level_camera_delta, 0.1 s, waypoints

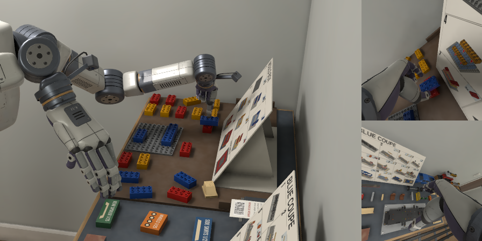R -147 519 796, 0 100 0, 77 0 -63, 96, tips 15 -12 123, 21 106 124, 4 106 125, -13 107 122, -28 104 102. L 123 798 1648, 0 100 -1, -16 -1 -99, 28, tips 15 -17 124, 15 -76 126, 6 -44 75, -10 -40 66, -21 -39 60. Base. Camera 1742, 1 45 89, 100 -2 0

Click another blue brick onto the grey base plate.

R500501500 L500502500500500500501t500500500i500500500m500500500r500500501l500500500 B500500500
